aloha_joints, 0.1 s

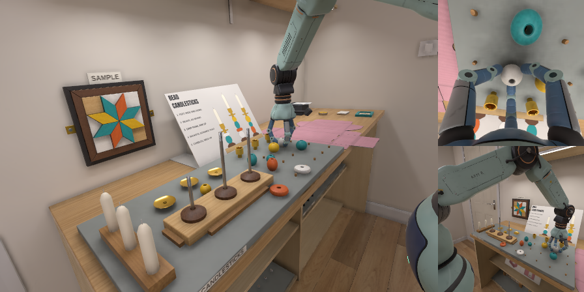R joints 33 50 79 6 45 -112, 482 -326 843, 0 0 -100, 26 97 0, 36, tips 0 -25 146, 24 14 146, -22 13 147. Torso joints 287. Base. Camera 87 421 1109, 68 -67 -31, -72 -69 -9
[0.574, 0.868, 1.385, 0.098, 0.792, -1.949, 0.26, 0.000, -0.025, 0.146, 0.024, 0.014, 0.146, -0.022, 0.013, 0.147, 0.287, 0.000, 0.000, 0.000]

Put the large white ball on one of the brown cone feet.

[0.575, 0.866, 1.386, 0.098, 0.793, -1.949, 0.14, 0.000, -0.020, 0.145, 0.017, 0.010, 0.144, -0.015, 0.008, 0.144, 0.287, 0.000, 0.000, 0.000]
